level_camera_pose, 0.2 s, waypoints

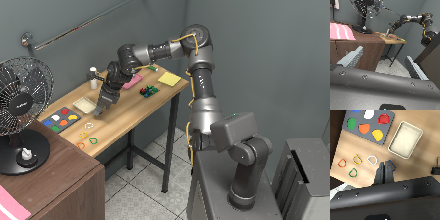R -165 1210 1373, -40 92 0, 5 2 100, 2. L -50 1050 636, -23 10 97, 96 -11 24, 110. Camera 1252, 5 65 76, 100 -8 0
R459802593460592500505502600002 L487762409477510597596489524110

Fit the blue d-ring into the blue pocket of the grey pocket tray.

R446800591461591489485506599000
